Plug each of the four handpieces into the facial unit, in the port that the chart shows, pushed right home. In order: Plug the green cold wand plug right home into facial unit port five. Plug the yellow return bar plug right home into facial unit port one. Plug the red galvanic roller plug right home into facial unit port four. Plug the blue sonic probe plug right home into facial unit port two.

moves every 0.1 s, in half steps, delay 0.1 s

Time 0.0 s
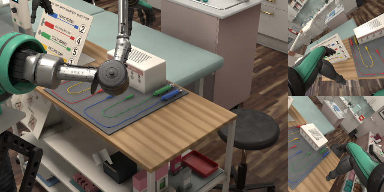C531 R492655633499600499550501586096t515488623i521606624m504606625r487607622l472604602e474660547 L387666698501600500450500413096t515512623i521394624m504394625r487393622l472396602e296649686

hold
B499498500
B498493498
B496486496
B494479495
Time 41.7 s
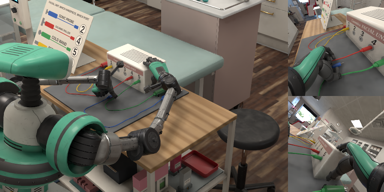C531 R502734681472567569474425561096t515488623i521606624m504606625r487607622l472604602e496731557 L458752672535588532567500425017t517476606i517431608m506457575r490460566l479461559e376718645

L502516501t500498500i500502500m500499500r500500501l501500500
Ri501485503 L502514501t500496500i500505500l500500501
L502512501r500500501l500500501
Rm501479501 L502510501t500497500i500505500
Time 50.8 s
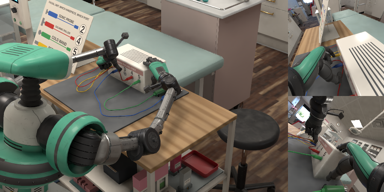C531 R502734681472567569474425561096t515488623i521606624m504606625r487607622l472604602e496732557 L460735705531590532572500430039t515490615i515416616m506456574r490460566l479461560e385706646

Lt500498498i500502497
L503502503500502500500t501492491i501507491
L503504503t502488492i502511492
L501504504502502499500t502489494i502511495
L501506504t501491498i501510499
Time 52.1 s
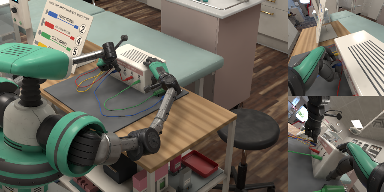C531 R502734681472567569474425561096t515488623i521606624m504606625r487607622l472604602e496731557 L460737706534588533569501427010t517472606i518436607m506457574r490460566l479461560e383708646

L503506503t500498499i500502499r500500499l500501500
L503512503500502500500t500502501i499496502m500500501r500500501l500500501
L503520503i499497502
L502524501t500501501i499496502
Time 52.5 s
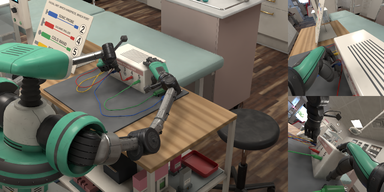C531 R502734681472567569474425561096t515488623i521606624m504606625r487607622l472604602e496731557 L461739706535588532568500426007t517469606i518437607m506457574r490460566l479461560e382708646

L502522501
L503516503
L503510503i500501500
L502506501
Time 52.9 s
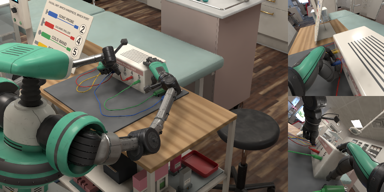C531 R502734681472567569474425561096t515488623i521606624m504606625r487607622l472604602e496732557 L461742707535588532568500426009t517470606i517434609m506457574r490460566l479461560e382710646

L502504501i500502500
Li500502499
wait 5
L503504503i500502499
hold
hold
Li500501500
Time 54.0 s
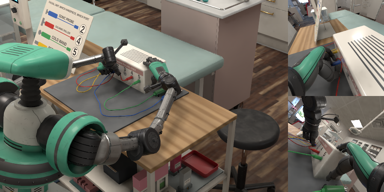C531 R502734681472567569474425561096t515488623i521606624m504606625r487607622l472604602e496731557 L461743707535588532568500426008t517470606i518437607m506457574r490460566l479461560e382710646

Lt500495500i500505500
hold
Li501505500
Lt500502500i500505500
Li500505500
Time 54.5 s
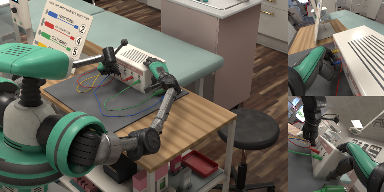C531 R502734681472567569474425561096t515488623i521606624m504606625r487607622l472604602e496731557 L461743706535588532568500426003t517467607i518441608m506457574r490460566l479461560e382710646

Lt501499498i501503498
Lt501490495i502508495m500500498r500500497l500500498
L504502501t502484492i503513492m500500497l501500497
Lt502483492i503514492m500500497r500500497
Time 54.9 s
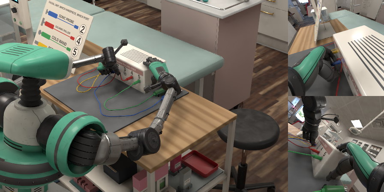C531 R502734681472567569474425561096t515488623i521606624m504606625r487607622l472604602e496731557 L461743707535588532568500426001t518466606i519444607m506457573r490460565l478461559e382710646

Lm500500497r500500497l501499497
L502502499i503515491m500500497r500500497
L498502499m500500497r500500497l501500498
L495504497t501484491m500500497r500500497l500500498
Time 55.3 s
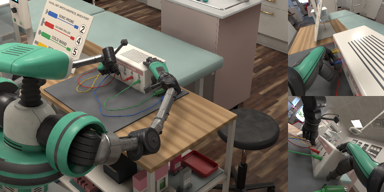C531 R502734681472567569474425561096t515488623i521606624m504606625r487607622l472604602e496731557 L461742706535588532568500426000t518465606i519443608m506457569r490460561l479460555e382710646

Rm501480501 L495502495
L494502493t501484491i503516490m500500497r500499497l500500498
hold
Lm500500497l500499498
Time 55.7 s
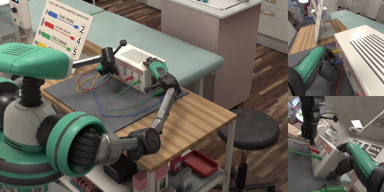C531 R502734681472566569474425561096t515488623i521606624m504607625r487607622l472604602e496732557 L460743705535588532568500426000t518464606i519443608m506456566r490460558l479460553e381711646

hold
Lm500499498r499499499
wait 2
L498502501m500499500r500498499l500499499
L495502495
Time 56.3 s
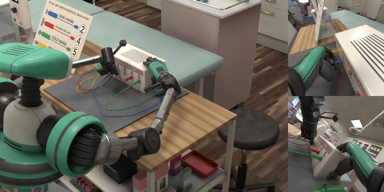C531 R502734681472567569474425561096t515488623i521606624m504606625r487607622l472604602e496731557 L459743705535588532568500426000t518464606i518443608m506455563r490459556l478459551e380711646

L492502492
L492502494
L495494495
L497486495e493488504
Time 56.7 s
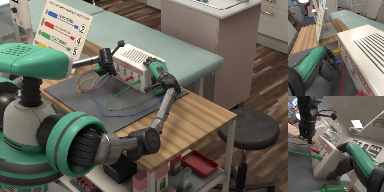C531 R502734681472567569474425561096t515488623i521606624m504606625r487607622l472604602e496731557 L457742703535588532568500426000t518465606i518443608m506455563r490457556l478458551e378711647

L499482496
L499482498
L502484499
L502488501
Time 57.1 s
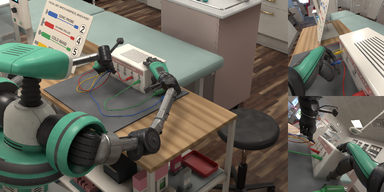C531 R502734681472567569474425561096t515488623i521606624m504606625r487607622l472604602e496732557 L457738702535588532568500426000t518465606i518443608m506455563r490457556l478458551e377709647

hold
hold
Ri501485503
hold
hold
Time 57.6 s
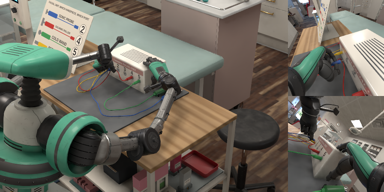C531 R502734681472567569474425561096t515488623i521606624m504606625r487607622l472604602e496732557 L457737702535588532568500426000t518465606i518443608m506455563r490457556l478458551e377709647

L499500496492500508500
L496498491484500517500
L489494482481500522500
L485494473479500522500
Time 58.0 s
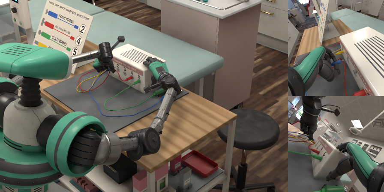C531 R502734681472567569474425561096t515488623i521606624m504606625r487607622l472604602e496732557 L456737701530591527568500426000t518465606i518443608m506455563r490457556l478458551e379708647

Ri500486504 L480496470479500522500
L480496472481500522500
L488496478481500522500
L495498487480500520500e521476494
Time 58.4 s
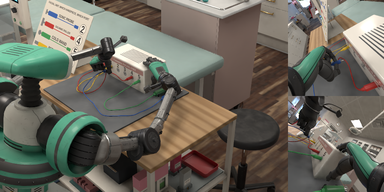C531 R502734681472567569474425561096t515488623i521606624m504606625r487607622l472604602e496732557 L451736694515598514568500426000t518465606i518443608m506455563r490457556l478458551e382705647

L499502496487500514500
hold
L501502502
hold
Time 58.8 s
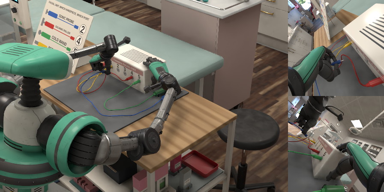C531 R502734681472567569474425561096t515488623i521606624m504607625r487607622l472604602e496732557 L449735692505600505568500426000t518465606i518443608m506455563r490457556l478458551e385702646

hold
hold
L506500509510500489500
L510498516521500478500
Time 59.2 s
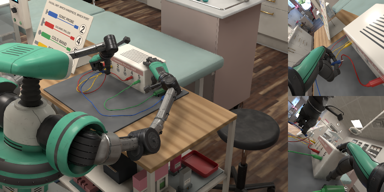C531 R502734681472567569474425561096t515488623i521606624m504606625r487607622l472604602e496732557 L449735692506600506568501426000t518465606i518443608m506455563r490457556l478458551e385702646

L514496521526500473500
Rm501480502 L517498526525500471500
L524504535525500471500
L527512538524500473500
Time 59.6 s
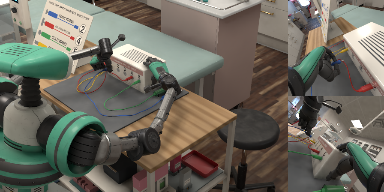C531 R502734681472567569474425561096t515488623i521606624m504607625r487607622l472604602e496732557 L453734697526594524568500426000t518465606i518443608m506455563r490457556l478458551e379705647

L520528530514500484500e492514500
L512542515e498512499
L506544507502500499500
L503538503
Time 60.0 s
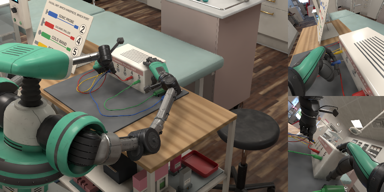C531 R502734681472567569474425561096t515488623i521606624m504607625r487607622l472604602e496732557 L457740702535588532568500426000t518465606i518443608m506455563r490457556l478458551e377708647

Rm501479502 L501530502
L501522502
L499510502
L496498501
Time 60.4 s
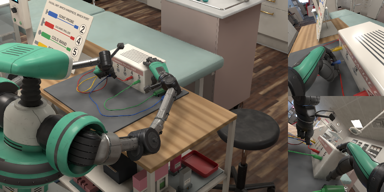C531 R502734681472567569474425561096t515488623i521606624m504607625r487607622l472604602e496732557 L457745702535588532568500426000t518465606i518443608m506455563r490457556l478458551e377711647

L496490499
Rm501479501 L496488499
L498492501
hold
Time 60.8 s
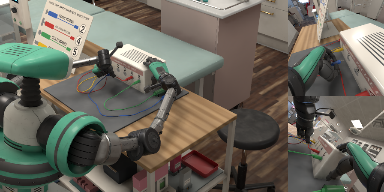C531 R502734681472567569474425561096t515488623i521606624m504607625r487607622l472604602e496732557 L456743701535588532568500426000t518465606i518443608m506455563r490457556l478458551e375711647

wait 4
Ri500485503
hold
hold
L508504508497496505500
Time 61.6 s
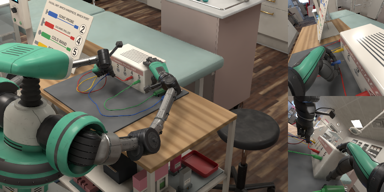C531 R502734681472567569474425561096t515488623i521606624m504606625r487607622l472604602e496732557 L455743702535588532568500426000t518465606i518443608m506455563r490457556l478458551e375710647

L513504511494494508500
L515502510493494506500
L513502511497496503500
L511502512
